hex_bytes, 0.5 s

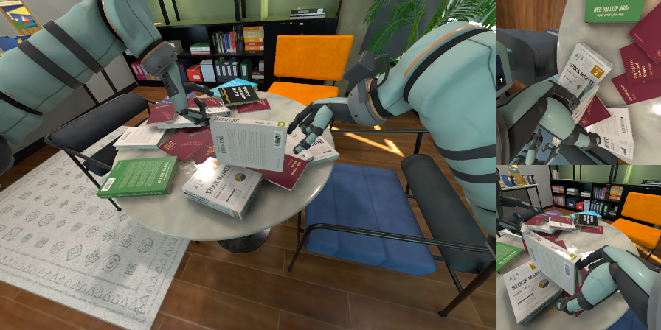R 77 215 273, -66 74 -12, -1 14 99, 41, tips 13 3 104, 12 76 105, 5 37 63. L -104 198 379, 63 61 48, 4 -64 77, 40, tips 13 -3 104, 13 -75 106, 5 -36 62. Base. Head 10 23. Camera 1146, -5 72 69, 100 7 0

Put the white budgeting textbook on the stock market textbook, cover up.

9C978CADD6C383E96478A800800800800800800800800800A717D27428D96CE9347D58008008008028077F4800800800800800800800800
